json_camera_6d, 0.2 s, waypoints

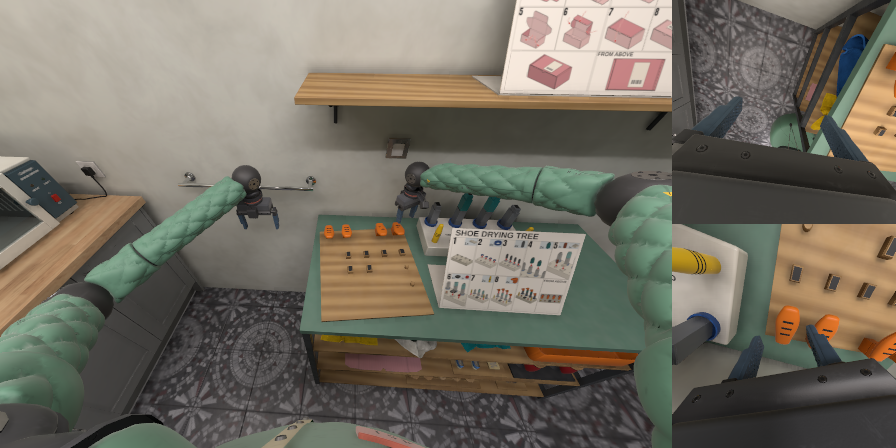R 290 -28 973, 0 71 70, -88 34 -35, 61. L -285 6 888, 0 72 70, 100 0 0, 110. Base. Camera 1631, 0 -71 -70
{"right": {"position": [0.290, -0.028, 0.973], "rotation": [0.483, 0.614, -0.624, -0.875, 0.338, -0.345], "gripper": 0.061}, "left": {"position": [-0.285, 0.006, 0.888], "rotation": [0.002, -0.698, 0.716, 1.000, 0.001, -0.003], "gripper": 0.110}, "base": [0.000, 0.000, 0.000]}

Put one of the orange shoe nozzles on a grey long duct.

{"right": {"position": [0.286, -0.023, 0.987], "rotation": [0.341, 0.659, -0.671, -0.940, 0.238, -0.244], "gripper": 0.061}, "left": {"position": [-0.285, 0.006, 0.888], "rotation": [0.002, -0.698, 0.716, 1.000, 0.001, -0.003], "gripper": 0.110}, "base": [0.000, 0.000, 0.000]}
